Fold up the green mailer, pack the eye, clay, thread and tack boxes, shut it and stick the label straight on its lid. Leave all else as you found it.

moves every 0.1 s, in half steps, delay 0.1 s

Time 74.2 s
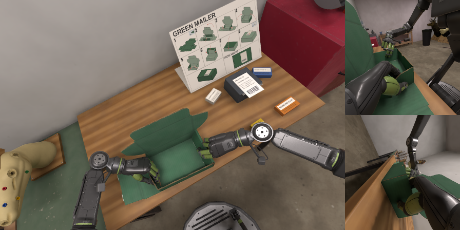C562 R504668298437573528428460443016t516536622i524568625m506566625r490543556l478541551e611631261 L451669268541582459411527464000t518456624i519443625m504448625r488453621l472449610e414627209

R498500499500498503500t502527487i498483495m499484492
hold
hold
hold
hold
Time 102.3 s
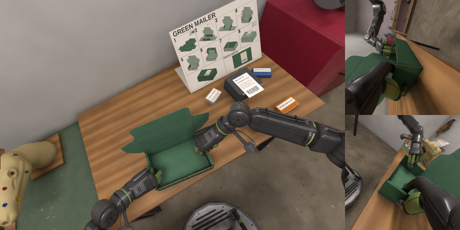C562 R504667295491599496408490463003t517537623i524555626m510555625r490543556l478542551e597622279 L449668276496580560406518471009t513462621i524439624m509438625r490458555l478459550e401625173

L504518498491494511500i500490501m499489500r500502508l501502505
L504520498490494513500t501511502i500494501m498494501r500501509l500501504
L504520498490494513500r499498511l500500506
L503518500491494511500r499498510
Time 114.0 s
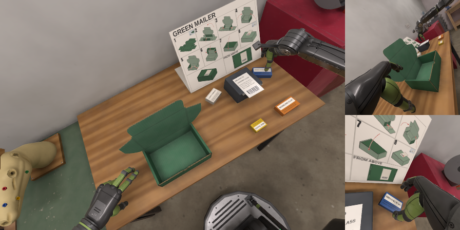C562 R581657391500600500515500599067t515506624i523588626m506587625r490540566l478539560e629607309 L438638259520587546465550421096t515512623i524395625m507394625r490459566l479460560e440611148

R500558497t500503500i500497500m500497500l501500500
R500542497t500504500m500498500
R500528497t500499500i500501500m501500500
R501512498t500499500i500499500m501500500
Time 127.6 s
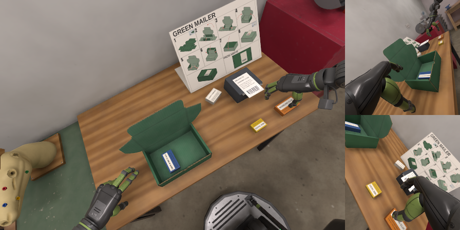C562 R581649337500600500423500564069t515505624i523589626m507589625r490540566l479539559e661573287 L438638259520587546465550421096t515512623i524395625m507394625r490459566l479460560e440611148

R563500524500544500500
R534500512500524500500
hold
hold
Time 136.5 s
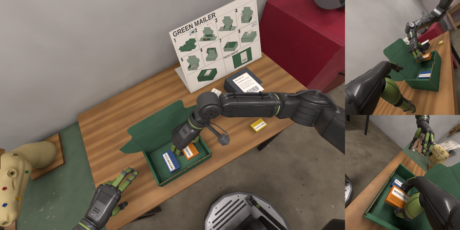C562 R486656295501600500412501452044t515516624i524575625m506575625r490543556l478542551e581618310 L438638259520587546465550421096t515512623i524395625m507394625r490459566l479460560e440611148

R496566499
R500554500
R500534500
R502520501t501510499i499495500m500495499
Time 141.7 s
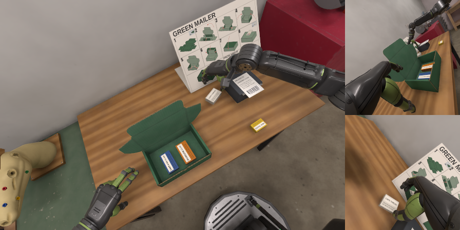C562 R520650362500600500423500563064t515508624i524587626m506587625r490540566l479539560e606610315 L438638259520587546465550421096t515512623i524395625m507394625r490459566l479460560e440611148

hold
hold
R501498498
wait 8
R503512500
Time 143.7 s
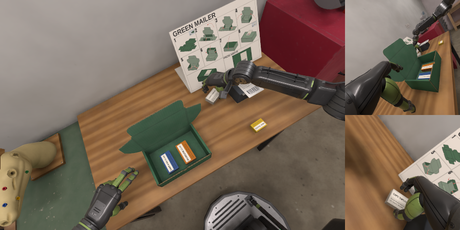C562 R520668362500600500423500563059t515511624i524584626m506585625r490540566l479539560e605617312 L438638259520587546465550421096t515512623i524395625m507394625r490459566l479460560e440611148

R503518500t500499500i500501500m500499500
R503510500t500499500i500499500
hold
Ri500499500
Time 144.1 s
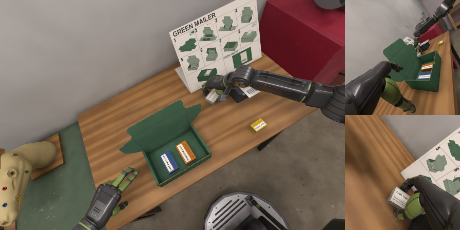C562 R520673362500600500422500563057t515511624i524583626m506583625r490540566l478539560e605619311 L438638259520587546465550421096t515512623i524395625m507394625r490459566l479460560e440611148

Rt500505500i500495500m500495500
hold
Ri500495500m500495500
Rt500504500i500495500m500495500
Rt500504500i500495500m500495500
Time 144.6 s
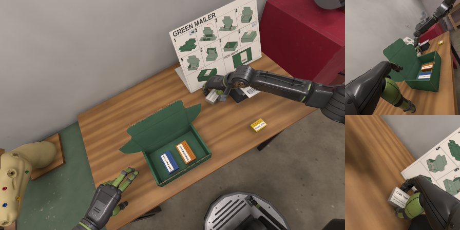C562 R520673362500600500422500563048t515515624i524578626m506578625r490540566l478539560e605619311 L438638259520587546465550421096t515512623i524395625m507394625r490459566l479460560e440611148

Rt500504500i500494500m500495500
Rt500501500i500499500m500499500
Rt501506499i500498499m500498499r500500499l500500499
Rt501511498i499496499m500496498r500500497l501500497
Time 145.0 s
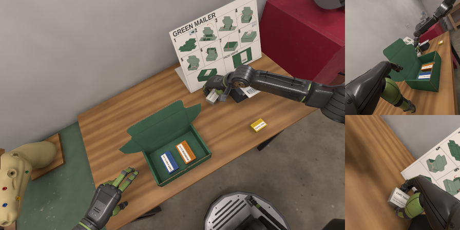C562 R520672362500600500422500563043t515516625i524574626m506575626r490540566l478539560e605619311 L438638259520587546465550421096t515512623i524395625m507394625r490459566l479460560e440611148

Rt501514498i499494499m500494498
R501496498t501512498r500500497l501501497
R501490498t501513498i499492499m500493499r500500497
R501480498l500500498
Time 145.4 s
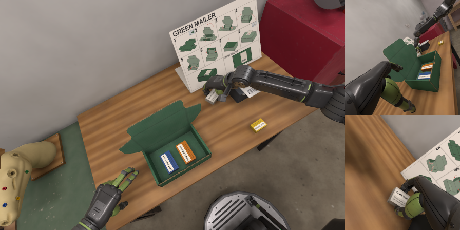C562 R520672362501600500422500563040t515519624i524574625m506574625r490540562l479540556e605619311 L438638259520587546465550421096t515512623i524395625m507394625r490459566l479460560e440611148

R501460498t500513498r500500497l500500498
R503442500
R503426500r500501497l500501498
R501420498
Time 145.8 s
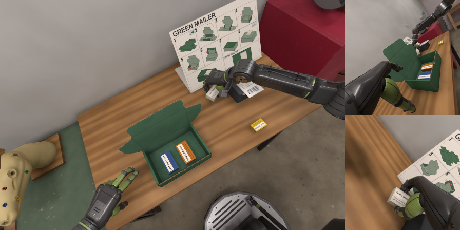C562 R520663363500600500423500563040t515518624i523573625m506574625r490540559l478540554e606617312 L438638259520587546465550421096t515512623i524395625m507394625r490459566l479460560e440611148

R501432498t501513498i500493499r500501498l500501498
R501450498
R501470498
Rr500501499l500501499e502490504
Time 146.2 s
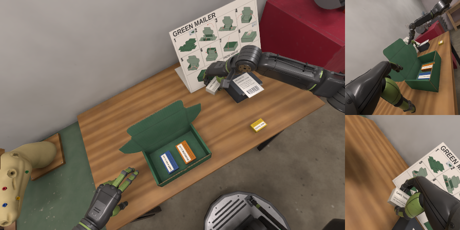C562 R520650362500600500423500563040t515518624i524573626m506574626r490541557l478541552e606612314 L438638259520587546465550421096t515512623i524395625m507394625r490459566l479460560e440611148

hold
hold
hold
hold
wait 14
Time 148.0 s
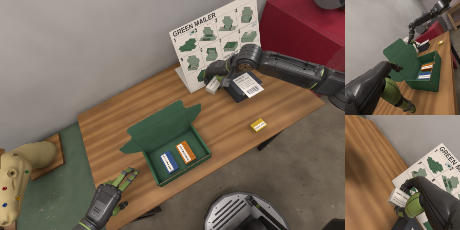C562 R520650362500600500423500563040t515518624i524573626m506574626r490542556l478542551e606610315 L438638259520587546465550421096t515512623i524395625m507394625r490459566l479460560e440611148

R507496478500484500500
R513494457500468500500
R521492435500450500500
R523492416500436500500
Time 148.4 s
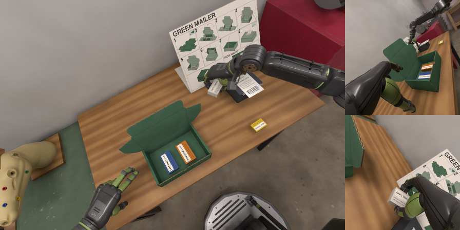C562 R521649356500600500413500550040t515518624i524573626m506574626r490542556l478542551e610610314 L438638259520587546465550421096t515512623i524395625m507394625r490459566l479460560e440611148

R526492406500428500500
R526492401500424500500t502513498r500501499
R526490401499424502500
R521490402497426500500
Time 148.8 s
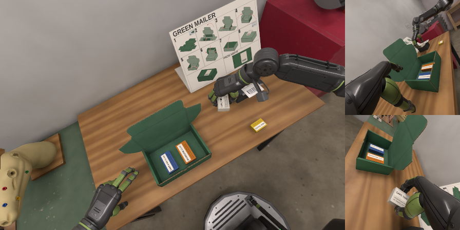C562 R526648336500600501400500498040t515518624i524573626m506574626r490543556l478542551e619610312 L438638259520587546465550421096t515512623i524395625m507394625r490459566l479460560e440611148

R502492407498436499500
R475496415498450499500
R444500423498468499500
R416502432498484499500
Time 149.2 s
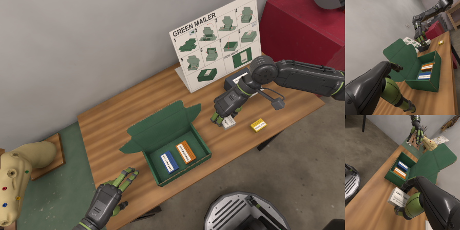C562 R524647317500600500410500456040t516518624i524573626m506573626r490543556l478542551e617611312 L438638259520587546465550421096t515512623i524395625m507394625r490459566l479460560e440611148

R401504438e405516507
R396504441e401510504
R398502443
R401502445
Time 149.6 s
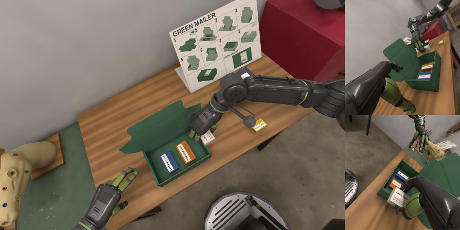C562 R502648304501600500412501453040t516518624i524573626m506573626r490543556l478542551e597614314 L438638259520587546465550421096t515512623i524395625m507394625r490459566l479460560e440611148

R404500445
R407502447
R416508452
R426518458
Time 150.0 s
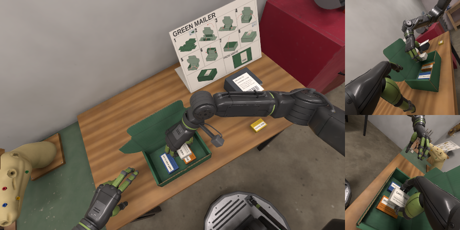C562 R480650292501600500412501453040t516518624i524573626m506573626r490543556l478542551e575616310 L438638259520587546465550421096t515512623i524395625m507394625r490459566l479460560e440611148

R445536470
R465548483
R482552494
R494546498
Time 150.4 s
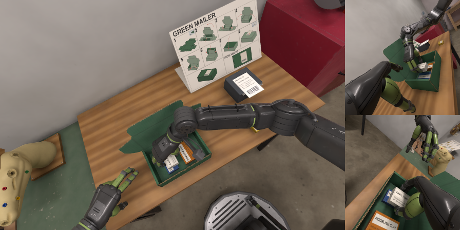C562 R469658286501600500412501453040t516518624i524573626m506573626r490543556l478542551e563618304 L438638259520587546465550421096t515512623i524395625m507394625r490459566l479460560e440611148

R500534500
R502520501502500501500t500510498i499495499m500495498
Rt500503500i500498500m500498500
R503500500t500499500i500501500m500501500
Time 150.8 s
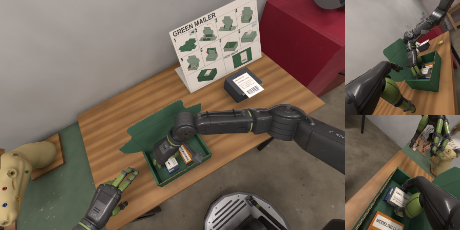C562 R468665287501600500412501453040t515518624i524573626m506573625r490543556l478542551e563621301 L438638259520587546465550421096t515512623i524395625m507394625r490459566l479460560e440611148

R503498500t500497500i500503500m500503500
Rt500496500i500505500m500505500
Rt500496500i500506500m500506500r500498504l501498503
Rt500498500i500504500m500504500r500499503l501497504
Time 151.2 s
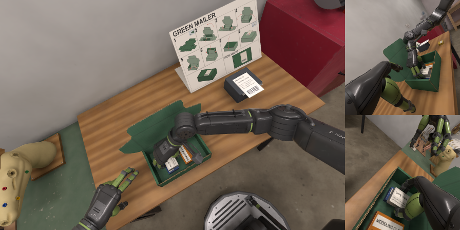C562 R468666287500600500412500453049t515514624i524578626m507578626r490543556l478542551e563621301 L438638259520587546465550421096t515512623i524395625m507394625r490459566l479460560e440611148

Rr500498506l500499503
Rt500501500r500499504l500499502
Rl500500502
Rr500500502
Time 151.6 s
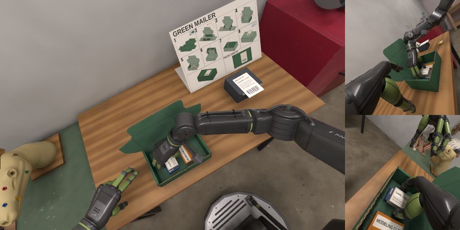C562 R468666287500600500412500453052t515513624i524580626m507581626r490540562l478540555e563621301 L438638259520587546465550421096t515512623i524395625m507394625r490459566l479460560e440611148

Rr500500502l501500502
Rr500500502
Rr500500502l500500502
Rr500500502l500500502
hold
R504498501
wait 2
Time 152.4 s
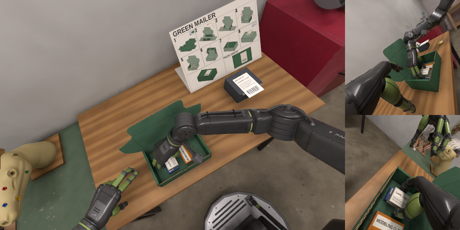C562 R468666287500600500412500453052t515514624i524580626m507581626r490540566l478540559e563621301 L438638259520587546465550421096t515512623i524395625m507394625r490459566l479460560e440611148

hold
hold
R504482498
R507464498
R515446504e508474519
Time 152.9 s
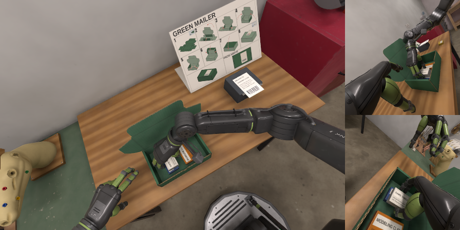C562 R469663287500600500412500453052t515514624i524580626m507581626r490540566l478540559e563621302 L438638259520587546465550421096t515512623i524395625m507394625r490459566l479460560e440611148

R527436511
R551440522
R574454535
R597472548
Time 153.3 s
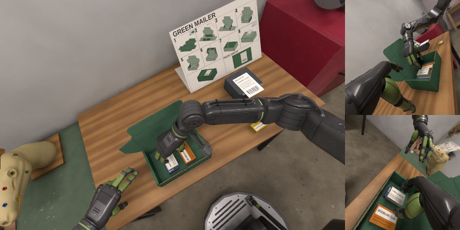C562 R477651290500600501412500453052t515514624i524580626m507581626r490540566l478540559e568616307 L438638259520587546465550421096t515512623i524395625m507394625r490459566l479460560e440611148

R610486558
R616494563
R616494560t500497500i500503500m500503500
R612494558
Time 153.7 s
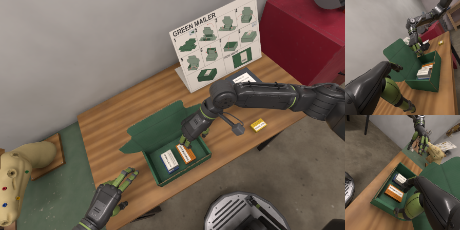C562 R500648303500600501412500453052t515514625i524581626m507581626r490540566l478540559e589616313 L438638259520587546465550421096t515512623i524395625m507394625r490459566l479460560e440611148

R610492558
R606492555498506499500e599474496
R603494547500516500500t500499500
R593498537500534500500
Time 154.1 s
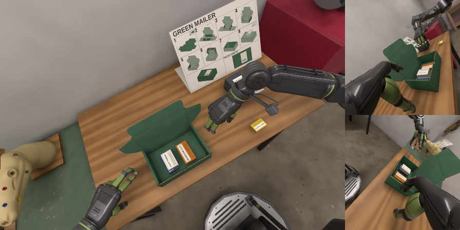C562 R523647315500600500410500456057t515511624i524583626m507583626r490540566l478540559e612612313 L438638259520587546465550421096t515512623i524395625m507394625r490459566l479460560e440611148

R586500527498556499500
R579504516498576499500
R572506508500588500500
R566506506500592500500
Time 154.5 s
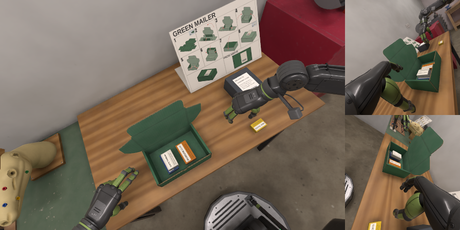C562 R541648320500600500400500501058t515510625i524583626m507583626r490540566l478540559e635605306 L438638259520587546465550421096t515512623i524395625m507394625r490459566l479460560e440611148

R563508504499592502500e560466463
R562508502499592502500e542478469
R560506504498588499500
R552504505500574500500
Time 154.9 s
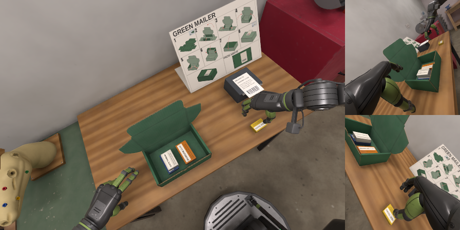C562 R555649321500600500423500564058t515510625i524583626m507583626r490540566l478540559e649597298 L438638259520587546465550421096t515512623i524395625m507394625r490459566l479460560e440612148

R538502504500554500500
R522502502500532500500
hold
hold
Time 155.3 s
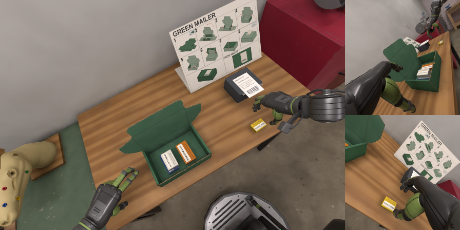C562 R562650322500600501449499586058t515510625i524583626m507583626r490540566l478540559e652595296 L438638259520587546465550421096t515512623i524395625m507394625r490459566l479460560e440612148

hold
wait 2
R500498497
hold
hold
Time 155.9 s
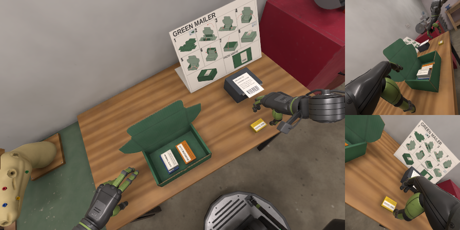C562 R562650322500600500449500586058t515510625i524583626m507583626r490540566l478540559e651596296 L438638259520587546465550421096t515512623i524395625m507394625r490459566l479460560e440612148

R500500500
hold
R501498498
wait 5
R501502498
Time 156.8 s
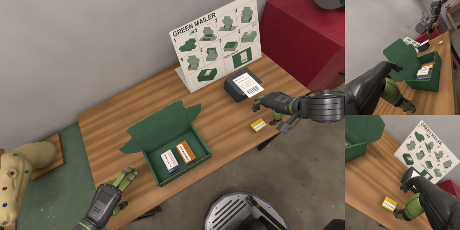C562 R561650322500600500449500586058t515510625i524583626m507583626r490540566l478540559e651596296 L438638259520587546465550421096t515512623i524395625m507394625r490459566l479460560e440612148

R501512498
R501526498
R501542498
R503554500
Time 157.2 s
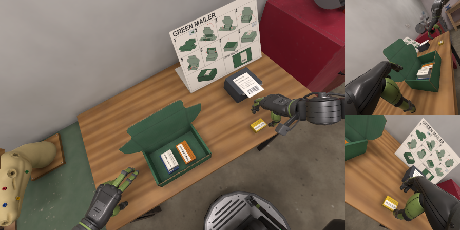C562 R561655321500600500448500586058t515510625i524583626m507583626r490540566l478540559e651597296 L438638259520587546465550421096t515512623i524395625m507394625r490459566l479460560e440612148

R504556498
R502554497t500504500i500496500m500496500
R501546498t500505500i499498500m500497500
R500540500t500503500i500497500m500497500
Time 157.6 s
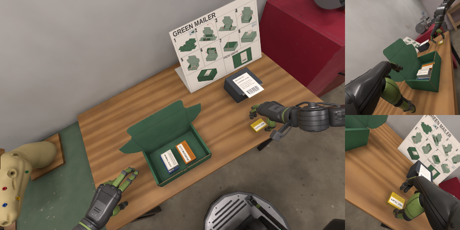C562 R562667321500600500448500586054t515512625i524581626m507581626r490540566l478540559e650602295 L438638259520587546465550421096t515512623i524395625m507394625r490459566l479460560e440612148

R500528500500500500500t500504500i500498500m500497500
R501520498t500499500i500500499m500499500
Rt500499500i500499500
R501502498t500499500
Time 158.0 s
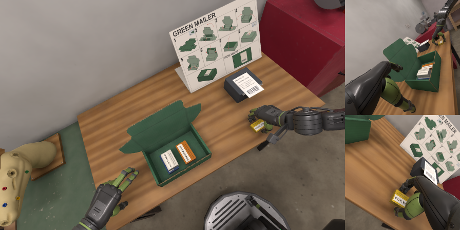C562 R562673321500600500448500586049t515515625i524580625m507579626r490540566l478540559e649606295 L438638259520587546465550421096t515512623i524395625m507394625r490459566l479460560e440612148

hold
Rt500505500i500495500m500494500
Ri500495500
Rt500505500i500494500m500494500
Rt500504500i500494500m500494500
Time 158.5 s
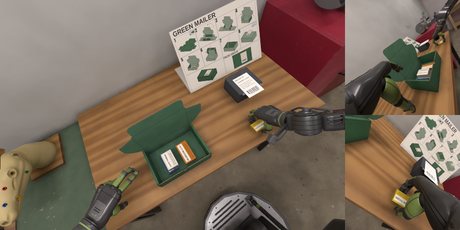C562 R562673321500600500448500586043t515517625i524576626m507575626r490540566l478540559e649606295 L438638259520587546465550421096t515512623i524395625m507394625r490459566l479460560e440612148

Rt500504500i500494500m500494500
Rt500504500i500494500m500494500
Rt500502499i500498499m500498499
Rt500508498i499497499m500497498r500500499
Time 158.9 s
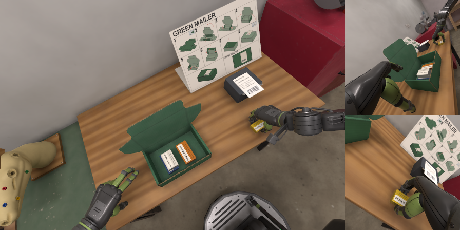C562 R562673321500600500448500586035t515520625i524569626m507569626r490540566l478540559e649606295 L438638259520587546465550421096t515512623i524395625m507394625r490459566l479460560e440612148

Rt501514498i499496499m499495498r500500497l500500497
Rt501515497i499494499m499494498l501500497
R501494498i499493499m500493498r500500497
R501486498i499492498r500500497l501501498
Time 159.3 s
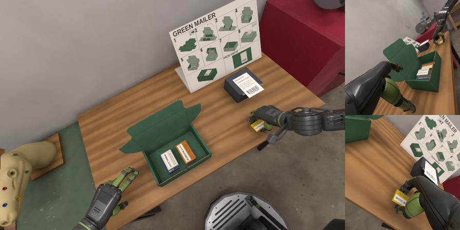C562 R562673321500600500448500586033t515522624i524570626m506569625r490540563l479540557e649606295 L438638259520587546465550421096t515512623i524395625m507394625r490459566l479460560e440612148

R500470500l500500498
R500452500r500500497l500500498
R501434498l500500498
R501422498r500501497l500501498
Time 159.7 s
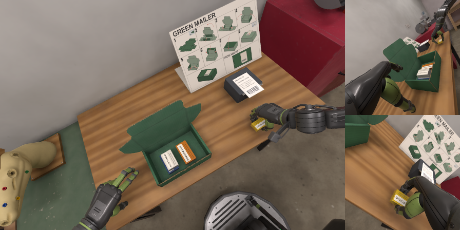C562 R562667321500600500448500586033t515521624i523569625m507569625r490540560l479540554e650604295 L438638259520587546465550421096t515512623i524395625m507394625r490459566l479460560e440612148

R502426497
R501440498
R501460498i500494499r499501498l500501498
hold
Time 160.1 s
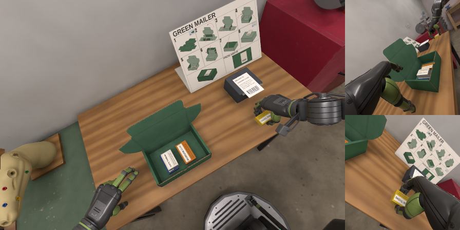C562 R562652321500600500449500586033t515521624i523569625m507569625r490541558l479541552e651597296 L438638259520587546465550421096t515512623i524395625m507394625r490459566l479460560e440612148

hold
Rr500502499
hold
hold
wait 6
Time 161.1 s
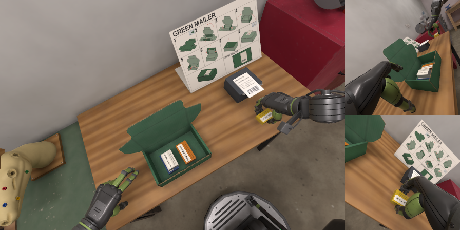C562 R562651321500600500448500586033t515521624i524569626m507569625r490543555l478542551e651596296 L438638259520587546465550421096t515512623i524395625m507394625r490459566l479460560e440612148

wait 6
R498496499500496500500
R488494499500484500500
R477494497500466500500
R464494494500446500500
R454492494500432500500
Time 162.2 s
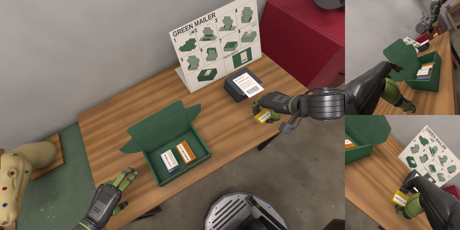C562 R559650321500600500438500578033t515521624i524569626m507569625r490543555l478542550e651596297 L438638259520587546465550421096t515512623i524395625m507394625r490459566l479460560e440612148

R447490497502424501500
R442490496502420501500
R444490494502418501500
R442490493502418501500
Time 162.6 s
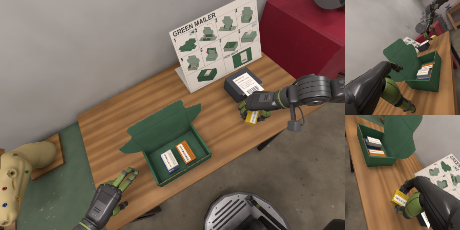C562 R548649320500600500406500535033t515521624i524569626m507569625r490543555l478542550e645601300 L438638259520587546465550421096t515512623i524395625m507394625r490459566l479460560e440612148

R442490493502418501500
R440490489500422500500e409530538
R430492479500436500500
R416496467502452501500
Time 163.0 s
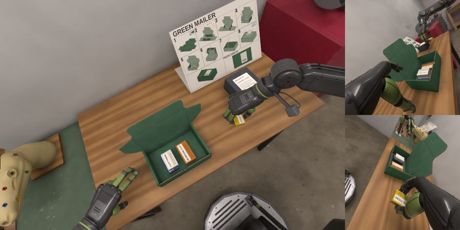C562 R535647319500600499403500475033t515521624i524569626m507569625r490543555l478542550e628609308 L438638259520587546465550421096t515512623i524395625m507394625r490459566l479460560e440611148

R405502453502472501500
R394502445502488501500
R390504439
R390506439
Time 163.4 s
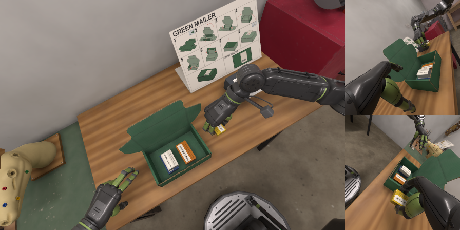C562 R514648310500600500412500453033t515521624i524569626m507569625r490543555l478542550e605615313 L438638259520587546465550421096t515512623i524395625m507394625r490459566l479460560e440611148

R401512445
R413522452
R436538465
R459552478
